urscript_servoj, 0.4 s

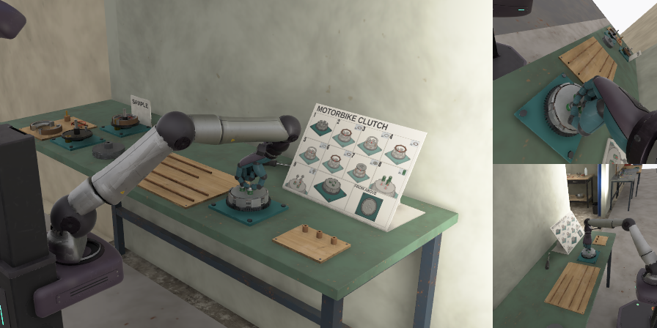R joints 39 51 33 54 8 98 -116, 567 -142 62, 0 0 -100, -23 97 0, 0, tips 17 35 106, 19 55 108, 7 44 69, -10 40 61, -21 40 55. Torso joints 541. Base. Camera -635 -1314 787, 66 66 -36, 70 -71 0
servoj([0.6874, 0.8828, 0.5784, 0.9395, 0.1372, 1.7128, -2.0253])
rq_move(255)
set_thumb([0.017, 0.035, 0.106])
set_index([0.019, 0.055, 0.108])
set_middle([0.007, 0.044, 0.069])
set_ring([-0.010, 0.040, 0.061])
set_little([-0.021, 0.040, 0.055])
set_torso([0.541])
set_base([0.000, 0.000, 0.0000])

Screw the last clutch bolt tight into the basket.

servoj([0.8221, 0.5638, 0.4748, 1.4455, 0.4345, 0.9949, -1.4322])
set_thumb([0.018, 0.043, 0.101])
set_index([0.021, 0.046, 0.102])
set_middle([0.007, 0.044, 0.066])
set_ring([-0.010, 0.041, 0.058])
set_little([-0.021, 0.040, 0.053])
set_base([0.000, 0.000, 0.0001])
